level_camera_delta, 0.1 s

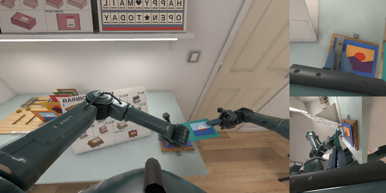R 350 450 316, -97 18 -14, 18 98 1, 4. L 116 503 283, -3 87 49, 100 1 5, 18. Base. Head 4 39. Camera 557, 0 63 78, 100 0 0

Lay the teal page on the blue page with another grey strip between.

R500500500500500500497 L500514500500500500491 B500500500 E500499
